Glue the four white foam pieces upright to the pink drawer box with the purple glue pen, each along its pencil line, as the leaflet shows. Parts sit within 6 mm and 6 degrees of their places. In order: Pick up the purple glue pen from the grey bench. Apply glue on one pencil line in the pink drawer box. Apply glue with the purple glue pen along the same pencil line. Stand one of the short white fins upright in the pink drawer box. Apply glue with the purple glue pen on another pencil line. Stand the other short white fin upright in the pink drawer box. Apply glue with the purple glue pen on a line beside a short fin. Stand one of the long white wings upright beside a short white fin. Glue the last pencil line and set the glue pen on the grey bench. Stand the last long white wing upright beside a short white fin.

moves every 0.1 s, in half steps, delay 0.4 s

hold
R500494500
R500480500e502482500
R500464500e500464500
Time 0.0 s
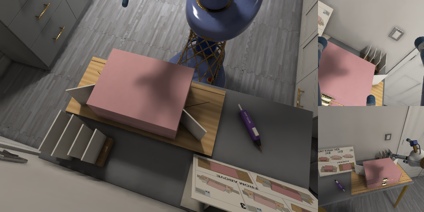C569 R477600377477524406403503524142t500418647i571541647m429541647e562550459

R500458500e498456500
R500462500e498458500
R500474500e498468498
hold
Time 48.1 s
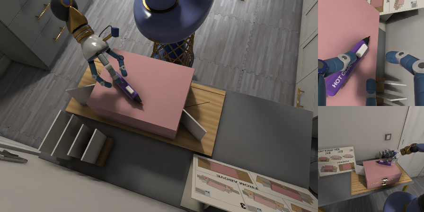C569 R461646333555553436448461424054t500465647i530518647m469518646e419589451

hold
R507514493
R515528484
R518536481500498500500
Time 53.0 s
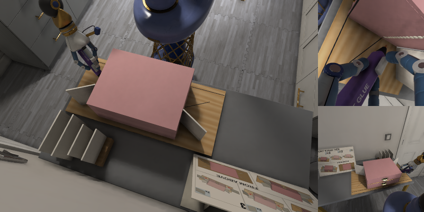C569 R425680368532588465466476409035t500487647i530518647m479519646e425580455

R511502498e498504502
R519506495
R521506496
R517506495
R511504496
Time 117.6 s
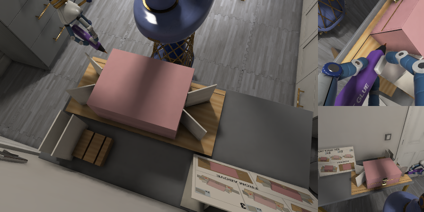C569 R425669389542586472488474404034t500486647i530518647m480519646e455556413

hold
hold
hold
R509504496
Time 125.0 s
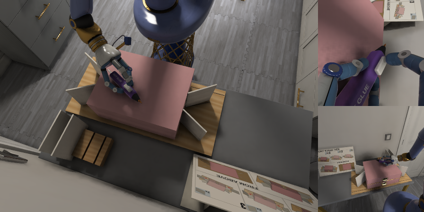C569 R467657330555547431451451428034t500487646i530516640m479519646e464558402

R500498500t500506497i505503500m506493497
Rt500499500i499500500m501500500
R500496500i500500501m499500500
R500494502t500499500i499500500m499500500
R497480508t500499500i502501500m499501500
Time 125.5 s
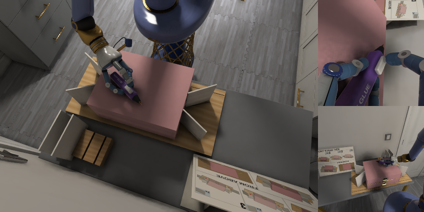C569 R467658330555547430451451428035t500487646i531517640m479519646e463558401

R492464511t500497500i503502501m498501500
R485450514t500488500i508504504m493501500
R480446511504502499500t500484500i507504505m494499500
R466458496515512497500t500487500i505503504m496497500
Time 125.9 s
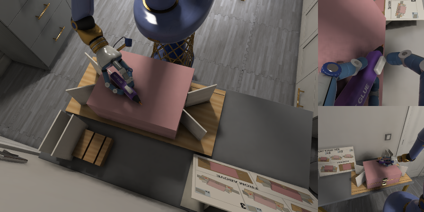C569 R467657331555547431451451428038t500485647i531517640m477520647e464557403

R449474477526522492500i501501502m500496500
R430490459536534490500i498500501
R418498448543544489500i497499501
R413502443543550489500i497498501
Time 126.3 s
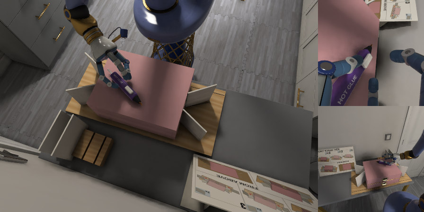C569 R463646333553549431449453428056t500471647i539522644m471520647e468552409

R409506441542554491500i497498501
R409508441538558493500i496498500e510526447
R411510441536560494500i496498500
R411512441531562496500i496498500
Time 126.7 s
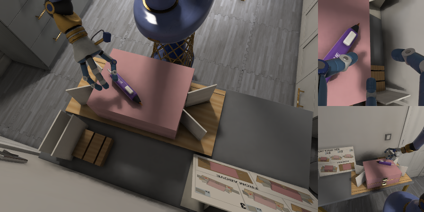C569 R445645323537566435425481437056t500467647i537521646m471517647e469553406

R409514441529564497500i496497500
R411516441525564498500i496498500
R419522445520560502500i497498500
R433528455516554503500
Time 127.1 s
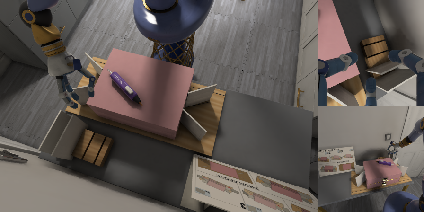C569 R427647312519580443406498466053t500467647i533519646m472517647e470561393

R448530464511546504500
R464526473508534503500
R477522482504522503500
R490514490502512502500
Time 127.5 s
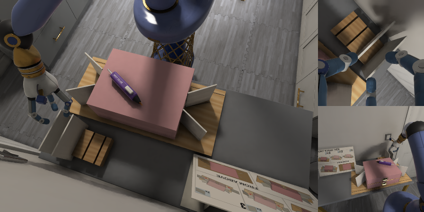C569 R407652299495590457401503515050t500467647i529517646m472517647e469576378

R496504497500504502500
hold
hold
R502514498t500503500i498499500m502498500
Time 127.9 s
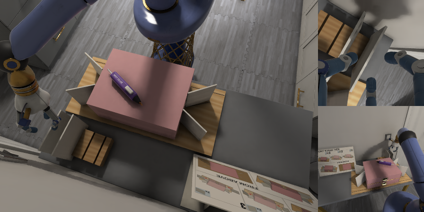C569 R401657295487592462406500533050t500467647i529516646m472517647e468584373

R503528494t500505500i496498500m504497500
R503532496t500505500i496498500m504497500
R500528498t500505500i496498500m504498500
R500524500t500505500i496498500m504498500
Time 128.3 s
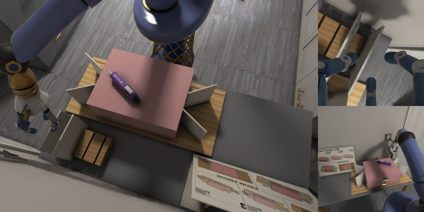C569 R401657295486591462406500533050t500467647i529516646m472517647e469584373

R500522500t500505500i496498500m504498500
R500522500t500505500i496498500m504498500
R502518500t500505500i496498500m504498500
R500510500t500505500i496498500m504497500
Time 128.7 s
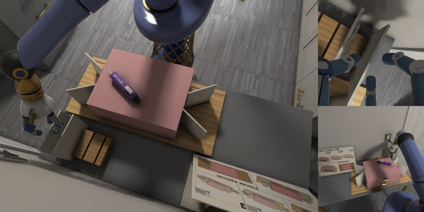C569 R401664294487591462406500533037t500475647i524514646m477513647e468587372

Rt500505500i496498500m504497500
Rt500505500i496497500m504497500
Rt500505500i496497500m505498500
Rt500505500i496497500m505498500
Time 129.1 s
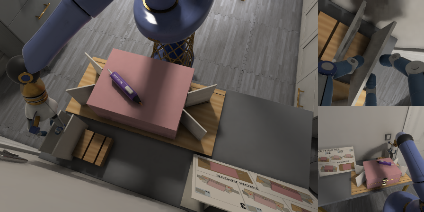C569 R401668294487591462406500533027t500480647i520512646m481511647e468588371

Rt500505500i496498500m505498500
Rt500505500i496498500m505497500
Rt500500499i495497500m503498500
Rt500499499m500499499
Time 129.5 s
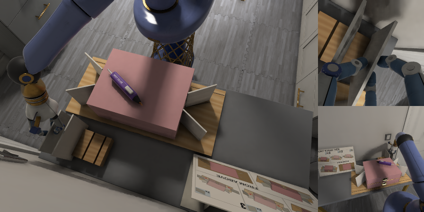C569 R401668294487591462406500533014t500487647i515508647m486508647e468588371

Ri495496499
Rt500505498i495497497m506496497
Rt500515493i485491490m517489490
Rt500522487i477486482m526485482
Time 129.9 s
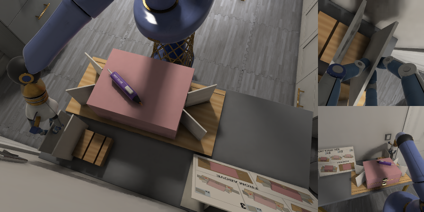C569 R401668294487591462406500533009t500488647i511507647m489507647e468588371

Rt500524485i477484480m524484480
R500496500i478484481m522484481
R500478500
R500456502
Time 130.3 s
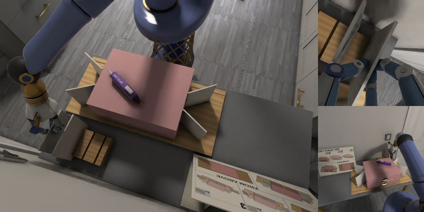C569 R401668294487591462406500533001t500490646i506505645m495505645e468588371

R498442510500496500500i479484482m521483482
R496436522500490500500
R488432553500476500500e494450535
R483430584500464498500t500522486i480483482e485438550
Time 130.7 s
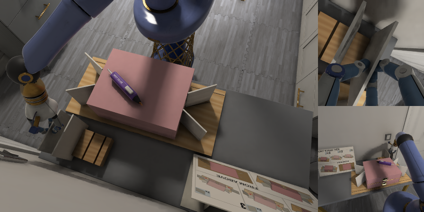C569 R401663294486591462406500533000t500490646i506505645m495505645e468586372

R484428601500458498500
R489424606500456498500m520482482
R499424608503454496500
R507426609503454496500
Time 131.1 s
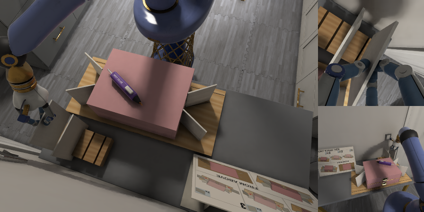C569 R400651303491591460402500521000t500490646i506505645m495505645e467576380

R516436613503454496500
R526446616503452496500i481482483m520482482
R533460620503452496500
R539472621503452496500
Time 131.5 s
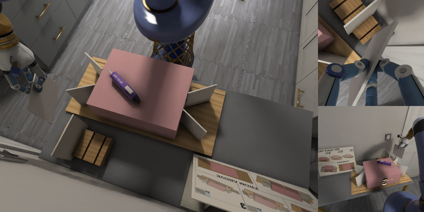C569 R399635325505591459401500489000t500490646i506505645m495505645e464562394

R545484620503450496500
R548494618503450496500m519481482e522474547
R545516612505450497500
R543540599505448497500
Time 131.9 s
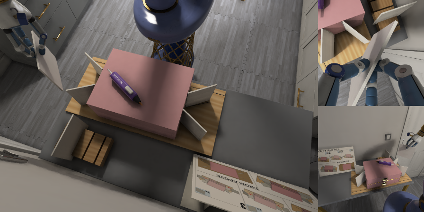C569 R405624351519591463410501456000t500490646i506504645m495505645e467552409

R533574577503448496500
R523602551502452498500
R514618523504458499500t500523485i482482484m518481483
R509618506504466499500
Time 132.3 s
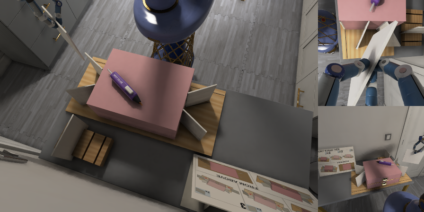C569 R416627378532591475436502423000t500490646i506504645m495504645e470547418

R509602496502476500500
R512582492500484502500
R515558495
R513538494t500524485i483482484m517481483
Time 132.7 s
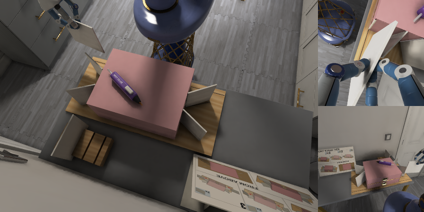C569 R420648385539591486460503408000t500490646i506504645m495504645e463553412

R509518497
hold
hold
R511508496500498500500i484482484m517480483
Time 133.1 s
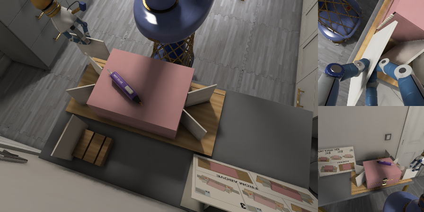C569 R422664384540591490469503405000t500490646i506504645m495504645e459557407

R522516492498498500500
R524516490
R520512491498500500500t500524484i485482485m516480483e508500491
R517508495
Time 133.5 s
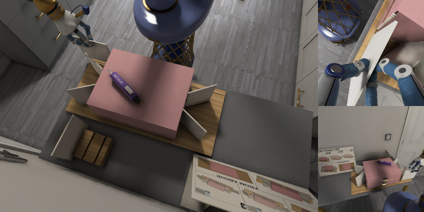C569 R423666383539591490469503405000t500490646i506504645m495504645e459557407

R515506497
R509502497
hold
Ri486482486m515480484
